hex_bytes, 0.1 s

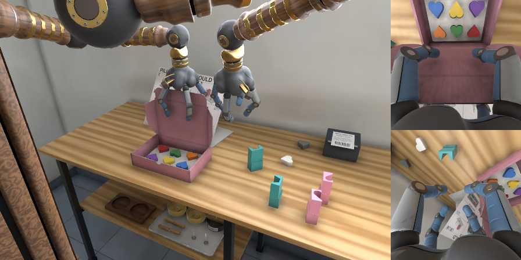R 123 397 895, 10 95 31, -89 -6 45, 63, tips 0 -41 179, 42 0 179, -1 41 179, -42 0 179. L -64 441 1010, 2 100 3, -96 2 -28, 110, tips 0 65 179, 64 0 179, 0 -64 179, -64 0 179. Base. Camera 1425, -2 47 88, 100 4 0

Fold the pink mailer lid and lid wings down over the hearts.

800800800800800800AD18008008008008008008008008008008008007FF7FE8208008008006FD800800800800800800800800800800800800800800800
